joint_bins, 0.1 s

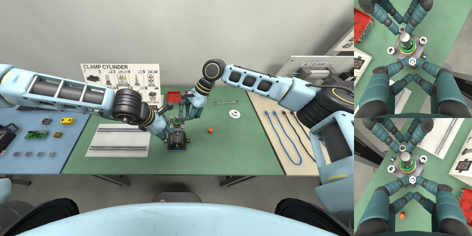R joints 84 35 -88 94 108 -76 27, 446 -39 188, -21 39 -89, 88 48 0, 8, tips 18 -13 131, 19 12 130, -19 7 128, -19 -6 128. L joints 116 43 -122 133 -99 43 -60, 379 40 187, 20 -40 -89, -89 -46 0, 9, tips 18 12 130, 19 -13 131, -19 -6 129, -19 7 129. Torso joints 781. Base. Head 0 54. Camera 126 0 621, 58 0 -81, 0 -100 0

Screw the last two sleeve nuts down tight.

128 129 128 128 128 128 130 0 128 128 128 128 128 128 128 128 128 128 128 128 128 128 128 128 128 128 128 0 128 128 128 128 128 128 128 128 128 128 128 128 128 128 128 128 128 128
